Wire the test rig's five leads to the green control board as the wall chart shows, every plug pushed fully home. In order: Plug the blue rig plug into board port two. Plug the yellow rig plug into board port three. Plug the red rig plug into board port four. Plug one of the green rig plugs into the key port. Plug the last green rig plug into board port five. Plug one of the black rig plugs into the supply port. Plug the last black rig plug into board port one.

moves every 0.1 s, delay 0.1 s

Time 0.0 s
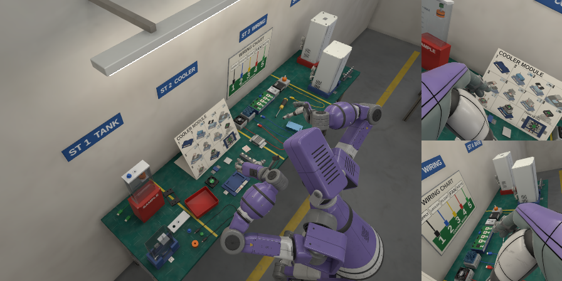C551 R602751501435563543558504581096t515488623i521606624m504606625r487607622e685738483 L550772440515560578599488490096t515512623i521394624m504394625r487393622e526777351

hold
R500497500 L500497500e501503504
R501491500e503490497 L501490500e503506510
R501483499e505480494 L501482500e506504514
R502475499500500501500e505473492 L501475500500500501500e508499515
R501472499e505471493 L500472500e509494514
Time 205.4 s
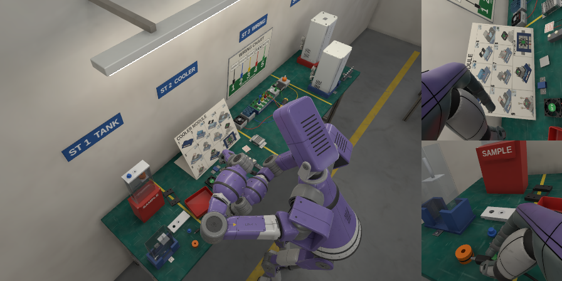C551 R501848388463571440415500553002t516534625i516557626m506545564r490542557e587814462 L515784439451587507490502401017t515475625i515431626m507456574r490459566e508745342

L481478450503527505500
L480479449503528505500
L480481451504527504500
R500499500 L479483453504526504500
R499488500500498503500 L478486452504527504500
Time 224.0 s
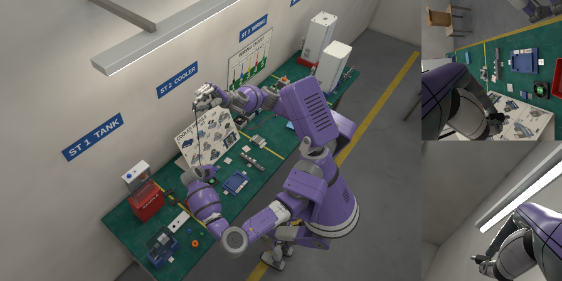C551 R494664426426500432486402515002t517534625i516557626m506545563r490543557e572729504 L493784439464571561407475473000t515464624i516443625m507455563r490457555e524751344

B510461480
B510461479
B510459478
B510459479
B510459479
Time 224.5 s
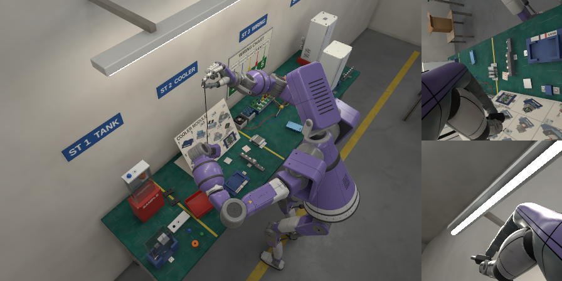C551 R501664454422500437487402516002t517534625i516557626m506545563r490543557e583729523 L501784466468571563405475479000t515464624i516443625m507455563r490457555e525751367

B510459479
B510459478
B510459479
B510460479
B509461480
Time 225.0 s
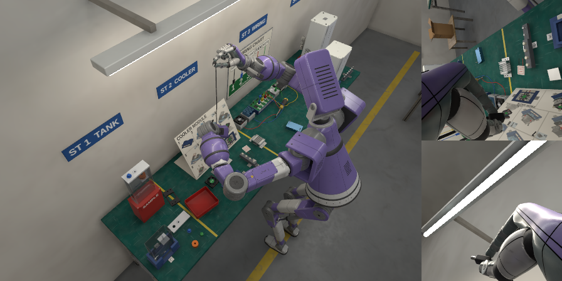C551 R513664487417500444488402517002t517534625i516557626m506545563r490543557e601729551 L513784499473571565404475487000t515464624i516443625m507455563r490457555e530751400

B509462480
B509465482
B508467483
B508469484
B507471485
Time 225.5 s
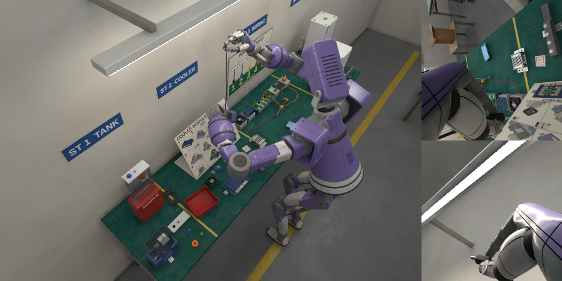C551 R523664511414500450490402518002t517534625i516557626m506545563r490543557e616729570 L525784523477571567403475493000t515464624i516443625m507455563r490457555e535751424

B507473486
B506476488
B505480490
B504483491
Rt499507498i501492497 B504485492
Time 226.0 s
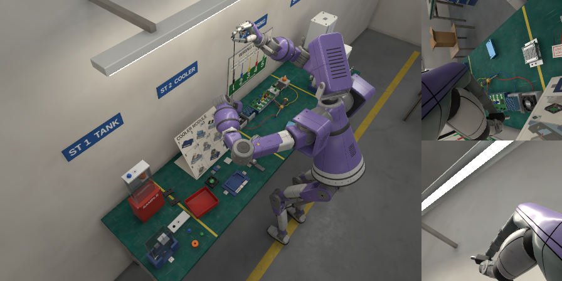C551 R531664527412500453490402518002t517534625i516557626m506545563r490543557e626729581 L533784539480571568403475498000t515464624i516443625m507455563r490457555e539751440

B503488494
B502492496
B501496498
hold
hold
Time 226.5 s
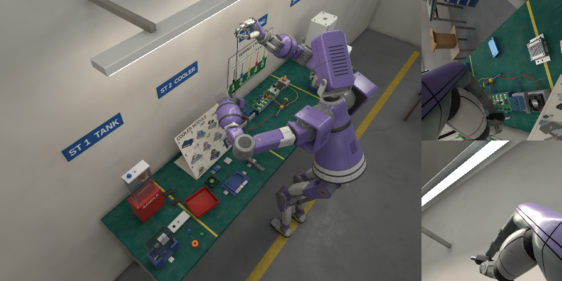C551 R534664532411500454491402518002t516534625i516556625m506545563r490543557e629729585 L536784544481571568403475499000t515464624i516443625m507455563r490457555e540751444

hold
hold
R504509511501502501500 L502502503500499500500
R508519523502503503500 L505503507500499499500
R512528536503505504500t501509497i501492497 L507505511500498499500
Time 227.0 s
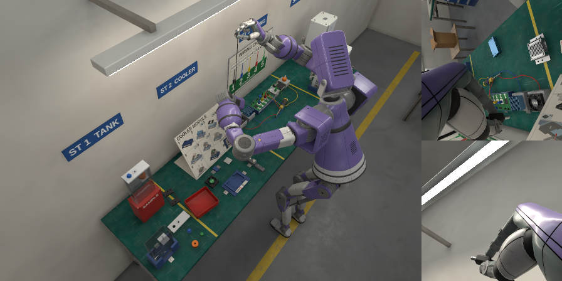C551 R535666534410500456492402517002t516534625i516556625m506545563r490543557e630730586 L536784544481571568403475498000t515464624i516443625m507455563r490457555e540751444

R514533541503506504500 L508506513501497499500
R516535542504507504500t501510497i501490496r500500499 L510507513501497498500
R517537542505508504500t501512497i502488496 L511508515501497498500
R517537542506508503500t501513496i502487495 L512509517501496498500
R517538542506509502500t502515495i503485494e529538516 L512509518501496498500
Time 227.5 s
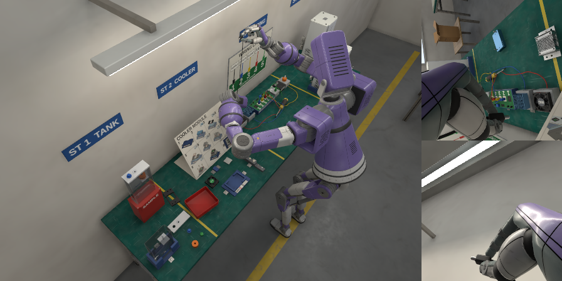C551 R543686558405496469501400510001t516534624i516556625m506545563r490543556e642756599 L542788553479570568403479492000t515464624i516443625m507455563r490457555e539754449

R519537540506509502500t502517494i503483493m500500499e531535513 L512508518501496498500
R519537539506509501500 L512508517501496498500
R520538539507509500500 L512509517501496498500
R520539538507510499500i503484493 L513510517501497498500
R520538537508510498500 L513509518502497498500
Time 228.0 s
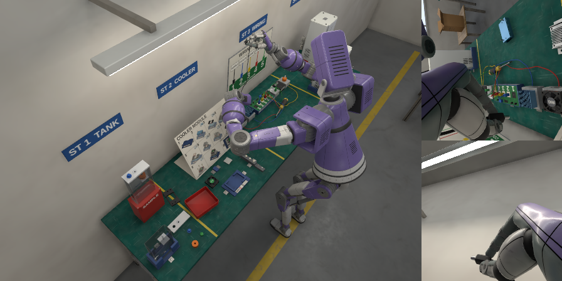C551 R552703577401497483503400499001t517535624i516556625m506545563r490543556e655770604 L547793561477570567403482486000t515464624i516443625m507455563r490457555e538755454

R520538536508510497500 L512509517501496498500
R522539537508510496500 L512509517501496498500e498501514
R522539536509509495500t501514495i502485494 L512508518501496498500
R523539535509509494500t501516494i503484493 L512508518501496498500
R523540534509510493500t501515495i502486494 L512510518501496498500
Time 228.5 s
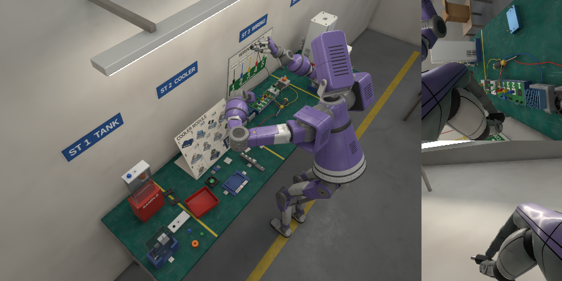C551 R565726598400506503494402482001t517534624i516556625m506545562r490543556e677785604 L554798571475570567403486478000t515464624i516443625m507455563r490457555e537757463

R524539532509509493500t501513496i502487495 L512509517502496498500
R524539532510509492500t501511497i502489496 L512509517502496498500
R524539532510509491500t501509497i502490497 L512509517501496498500
R525540532510509489500t500508498i501492498 L512509518501496498500
R526541530509508488500t501507498i501493498e533503494 L513509518501496497500e500501518
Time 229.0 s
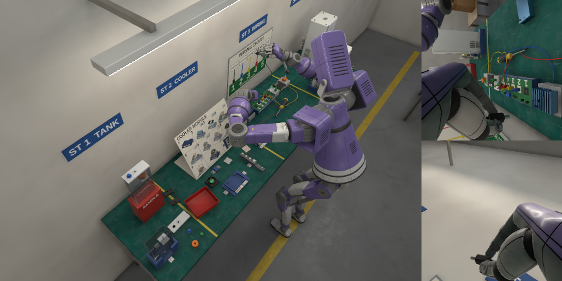C551 R576744614403517520478407470002t517534624i516556625m506545562r490543556e692789602 L560802579473570566405490472000t515464624i516443625m507455563r490457555e537760470

R527540529509507488500t501508498i501492497m500500501e530503493 L513509518501497498500
R526540529509506488500e528499493 L512508517501497498500
R527540529510506487500t501510497i502490496e528494494 L512508517501496498500
R527541528510506486500t500508498i501493498e527493495 L512509517501496498500
R528542527509506485500e525491496 L513509518501496498500
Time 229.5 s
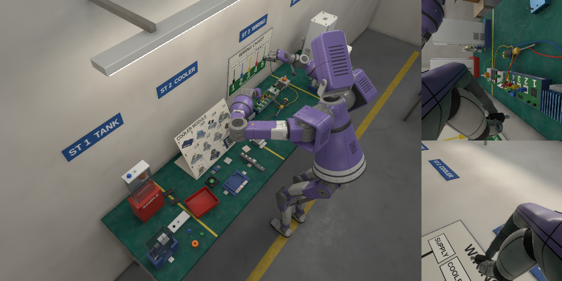C551 R590766630412532535454421459002t517534625i516556625m506545563r490543556e707790598 L566807588471570566406494465000t515464624i516443625m507455563r490457555e537761479

R528542526509505484500e523489497 L512509518501496498500
R529541526509504484500i501491497 L512508518502496498500
R530543526509504483500i501492497 L512510517501496498500
R530541525508504483500i502491497 L512509518501496498500
R529541523508503482500 L512509518501496498500
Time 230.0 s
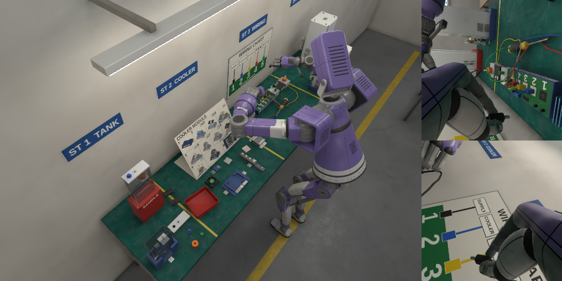C551 R607790645429549550430447452002t517534625i516556625m506545563r490543556e720784596 L573812599469570565409499458000t515464624i516443625m507455563r490457555e540766490

R530542523508502481500i501493498 L513509518501496498500
R531542522507502481500i501492497 L512508518501496498500
R531542521506501481500t501510497i501490496 L512509517501496498500
R531542521506501481500t501512496i502488495 L511509516502497498500
R531541520506500481500t501514496i502487495m500500499 L510509515502497498500
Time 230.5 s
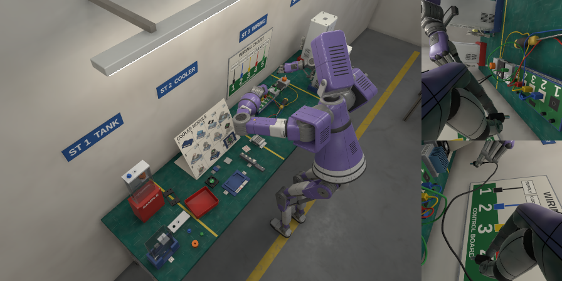C551 R624813657449563559416480449001t517534625i516556625m506545563r490543556e724778596 L579817608468570564412503452000t515464624i516443625m507455563r490457555e545773499

R529540519505500482500t501515495i502485494 L509509513501497499500
R526541517504500483500t502517494i503484493 L508510510500498499500
R515537513503500488500 L505510507
R505534508502500494500 L502511504501499500500
R498530506 L501510502
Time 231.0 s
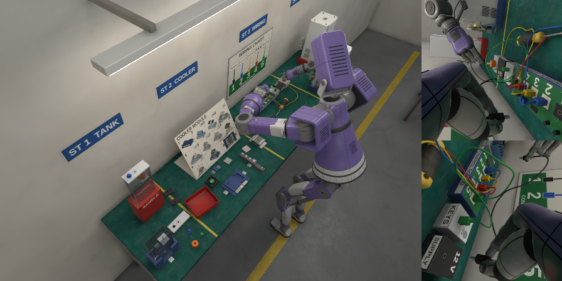C551 R635833665465569563415504448001t517535624i516556625m507545563r490543556e721781597 L582822613467570563414505449000t515464624i516443625m507455563r490457555e549778503

R497525504500500499500t501511496i502489496 L500508500
R497514502t500507498i501493498 L500504500500500500500
hold
R500500500500501500500m500500501
R500500500
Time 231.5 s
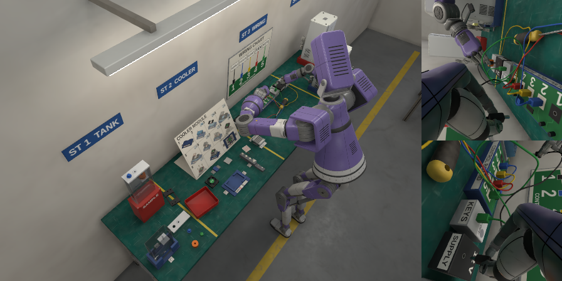C551 R634840666465569563415504448002t517534624i516557625m507545563r490543556e717785597 L582824613466570563414505449000t515464624i516443625m507455563r490457555e550780503

hold
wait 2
R500504500501500501500
R500509499501500503500
R500508499
hold
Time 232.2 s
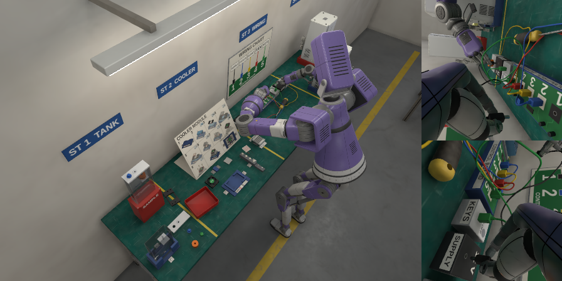C551 R634842666464568564414503449002t516534624i516557625m507545563r490543556e717787596 L582824613466570563414505449000t515464624i516443625m507455563r490457555e550780503

hold
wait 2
R500501500
R500502500
R500503499499500501500
R500503500
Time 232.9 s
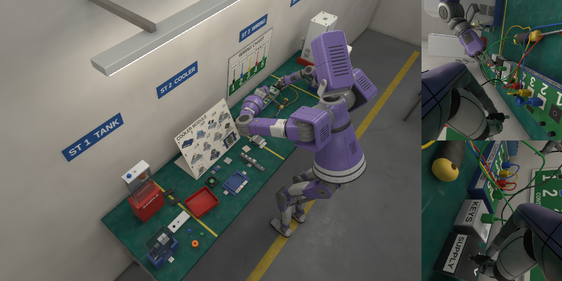C551 R634843666464568564414502449002t516534624i516557625m507545563r490543556e716787596 L582824613466570563414505449000t515464624i516443625m507455563r490457555e550780503

R501503500499501501500
R501503501499502502500
R501504501499503503500t502507498r500500501
R501505501498503503500
Rt502509498i501491497
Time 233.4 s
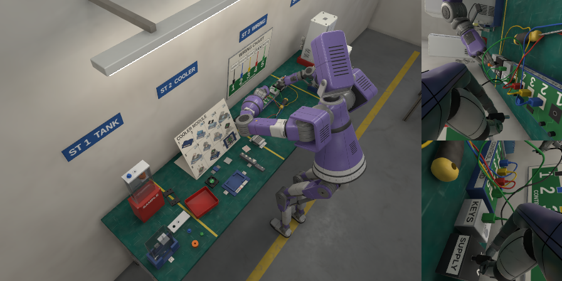C551 R634844666463568563413498451002t516534624i516557625m507545563r490543556e716789595 L582824613466570563414505449000t515464624i516443625m507455563r490457555e550780503

Rt503511497i502489496
Rt503513496i502487495r500500499
Rt503514495i502486494m500500499
Rt503519493i503482492
R500504499499501501500t504525490i505476489
